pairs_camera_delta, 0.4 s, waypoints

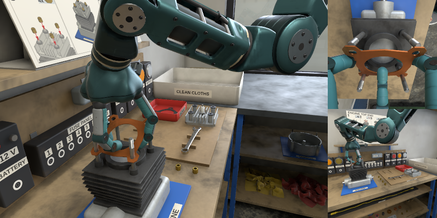R -80 65 422, 4 93 37, 65 26 -72, 40, tips 0 -42 151, 30 18 149, -7 4 142. Base. Camera 1231, -4 -93 -37

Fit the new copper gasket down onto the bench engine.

position x=+1 y=+18 z=+5 rotation rx=+0.2 ry=-0.1 rz=-0.2 grip=-26 thumb thumb_x=+1 thumb_y=+16 thumb_z=-2 index index_x=-16 index_y=-9 index_z=-4 middle middle_x=+1 middle_y=-1 middle_z=+2 | base forward=+0 left=+0 turn_left=+0.0
